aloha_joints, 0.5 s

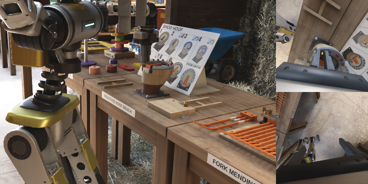R joints -5 126 27 94 -51 104 -161, 352 -381 383, 0 0 -100, 0 -100 0, 110. L joints 83 118 -79 136 -84 91 -13, 207 421 146, 0 0 -100, 52 86 0, 14. Torso joints 425. Base. Camera 519 -1034 452, -22 93 -29, 97 24 4
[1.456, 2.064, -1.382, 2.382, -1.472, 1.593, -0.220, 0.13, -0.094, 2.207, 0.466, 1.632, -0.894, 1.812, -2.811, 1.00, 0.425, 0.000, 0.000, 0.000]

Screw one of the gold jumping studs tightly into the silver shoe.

[1.469, 2.062, -1.392, 2.383, -1.476, 1.599, -1.368, 0.00, -0.094, 2.207, 0.465, 1.633, -0.894, 1.811, -2.810, 1.00, 0.426, 0.000, 0.000, 0.000]
